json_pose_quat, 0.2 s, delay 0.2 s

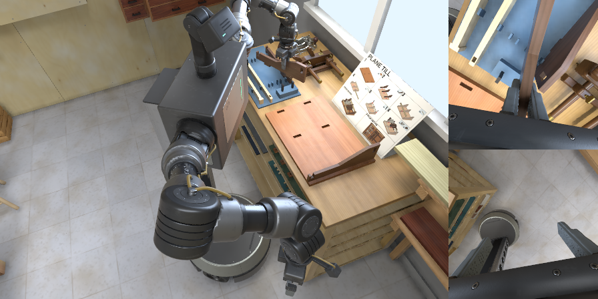R 419 -437 341, 0 0 -100, 0 -100 0, 110. L 201 642 158, 0 0 -100, 48 88 0, 14. Base. Camera 393 -713 1216, -25 56 -79, 95 30 -9
{"right": {"position": [0.419, -0.437, 0.341], "rotation": [0.001, 1.000, 0.000, 0.000], "gripper": 0.110}, "left": {"position": [0.201, 0.642, 0.158], "rotation": [0.000, -0.246, -0.969, -0.002], "gripper": 0.014}, "base": [0.000, 0.000, 0.000]}

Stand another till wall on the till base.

{"right": {"position": [0.419, -0.438, 0.341], "rotation": [0.000, 1.000, 0.000, 0.000]}, "left": {"position": [0.274, 0.555, 0.157], "rotation": [-0.001, -0.064, -0.998, 0.001], "gripper": 0.000}}
